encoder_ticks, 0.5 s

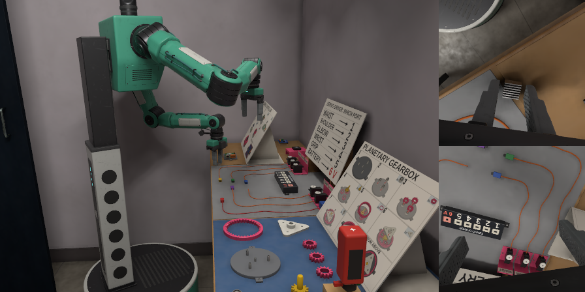R joints 30 62 -37 122 -112 99 -134, 455 -351 288, 0 0 -100, 0 100 0, 110. L joints 17 -3 -55 80 12 -93 -14, 415 -91 18, 0 0 -100, 93 37 0, 30. Torso joints 849. Base. Camera -374 -1618 563, 45 86 -26, 88 -47 -3
2389,2756,1627,3435,769,3177,519,110,2238,2010,1424,2961,2183,995,1891,30,849,0,0,2048

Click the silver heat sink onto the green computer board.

2389,2755,1627,3435,769,3177,519,110,2236,2012,1425,2960,2185,1002,1889,0,849,0,0,2048
